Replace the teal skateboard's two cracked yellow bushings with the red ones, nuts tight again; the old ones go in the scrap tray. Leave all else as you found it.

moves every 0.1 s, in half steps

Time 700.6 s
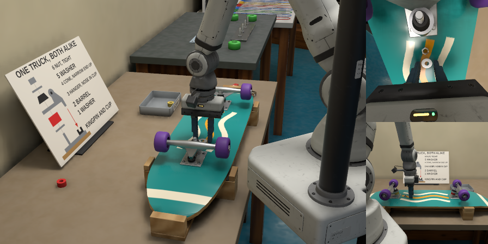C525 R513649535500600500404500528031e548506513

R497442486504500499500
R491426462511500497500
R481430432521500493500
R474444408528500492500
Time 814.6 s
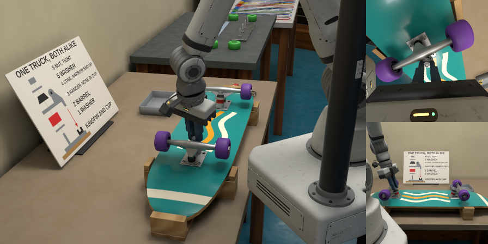C525 R507637514508596525421491561013e550500492

R501502499504556516500
R500502500
hold
R500502500500504500500
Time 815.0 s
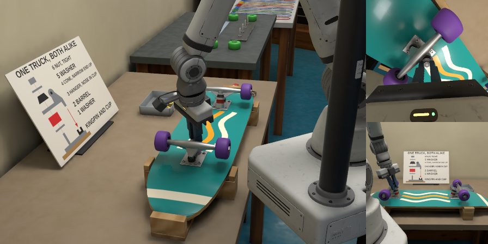C525 R507637514507597525447483583013e550500492

hold
hold
R500500500500500500500
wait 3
R500500500500500500510
R500500500500500500505
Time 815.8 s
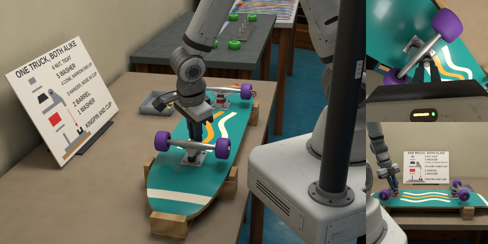C525 R507637514508597525447483583013e550500492

hold
hold
hold
hold
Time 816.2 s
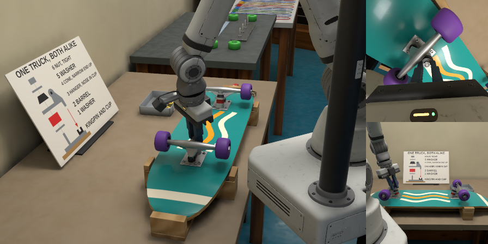C525 R507637514508597525447483583018e550500492

hold
R500494500499480496500
R500484500496448487500
R500484500495420480500
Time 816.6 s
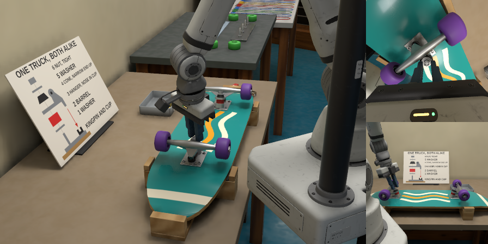C525 R507635514508597525428488569018e552500492

R497490500493406476500
R496498501493398473500
R494500503493398473500
R499508501495426480500
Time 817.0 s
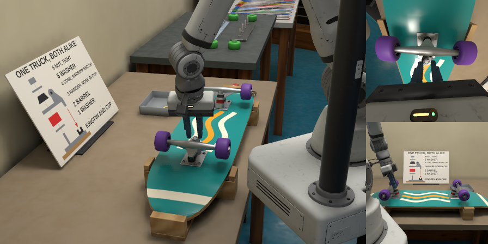C525 R507635514508596525400506507018e552499492

R500518500497464491500
R501518501
R501508501500500500482
hold
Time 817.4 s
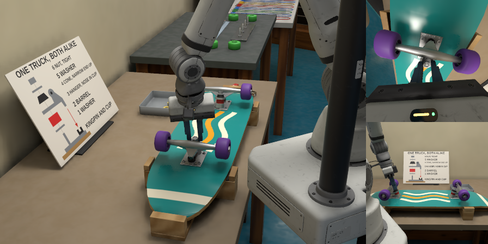C525 R507637514508597525400508499018e550500492

hold
hold
R500502500500502500500
R500502500503530509500
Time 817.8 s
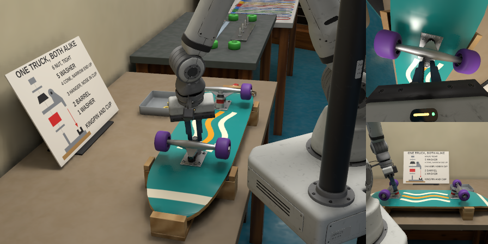C525 R507637514508597525400508499013e550500492

R501502501504570518500
R501502501504570518500
R500502500504540510500
R500502500503512503500
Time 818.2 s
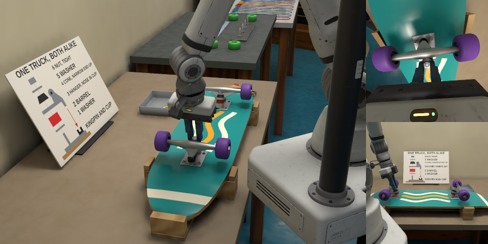C525 R507637514508597525406499534013e550500492

hold
hold
R500502500503536509500
R500502500505564517500
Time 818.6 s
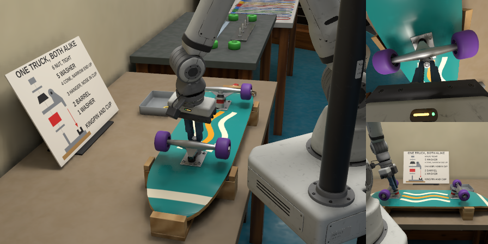C525 R507637514508597525409497541013e550500492

R500502500504554516500
R500502500501526507500
hold
hold
R500500500500500500500
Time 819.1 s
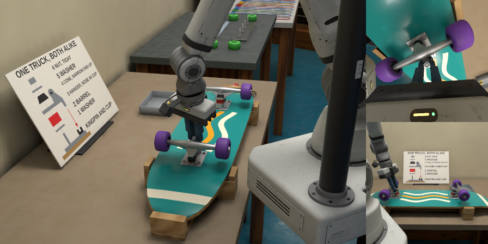C525 R507637514508597525421491561014e550500492

hold
hold
hold
R500500500500502500510
R500500500500502500506
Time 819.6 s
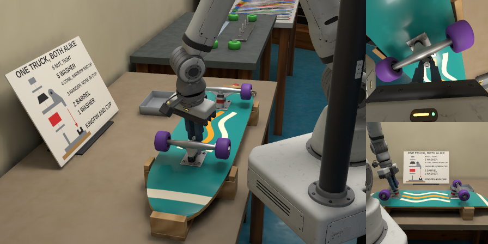C525 R507637514508597525421491560015e550500492

hold
hold
R500498500
R499482496501502501500
R497460491500504503540
